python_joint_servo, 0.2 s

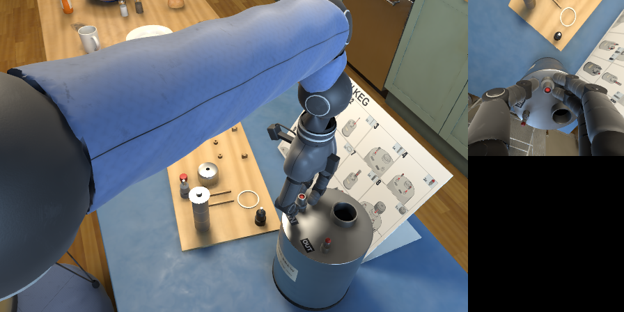R joints 111 33 -119 88 -74 18 105, 865 -250 242, -1 0 -100, 79 61 -1, 24, tips 0 -25 176, 15 22 178, -15 23 177. Torso joints 785. Base. Camera 651 -658 845, 13 67 -73, 98 -19 0
arm.servo_j([1.940, 0.570, -2.069, 1.532, -1.296, 0.316, 1.841])
arm.gripper.move(0.024)
arm.move_thumb(0.000, -0.025, 0.176)
arm.move_index(0.015, 0.022, 0.178)
arm.move_middle(-0.015, 0.023, 0.177)
torso.move(0.785)
base.move(0.000, 0.000, 0.000)

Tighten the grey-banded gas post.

arm.servo_j([1.970, 0.557, -2.125, 1.536, -1.255, 0.343, 1.425])
arm.gripper.move(0.027)
arm.move_index(0.015, 0.023, 0.178)
arm.move_middle(-0.015, 0.024, 0.178)
